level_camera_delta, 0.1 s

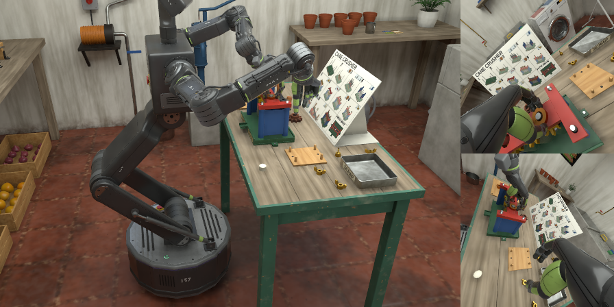R 225 556 1259, -2 100 0, 42 1 91, 44, tips 15 17 124, 24 77 125, 6 76 125, -10 40 66, -21 39 60. L 162 634 1544, 0 100 -1, -99 0 -16, 30, tips 16 -23 124, 24 -67 125, 6 -68 125, -10 -43 56, -22 -42 51. Base. Camera 1615, 0 50 86, 100 0 0

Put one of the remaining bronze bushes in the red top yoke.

R500500500500500500501t500500500i500500500m500500500r500499500l501500500 L500501500500500500506t500503500i500495500m500495500r500500500l500500500 B500500500
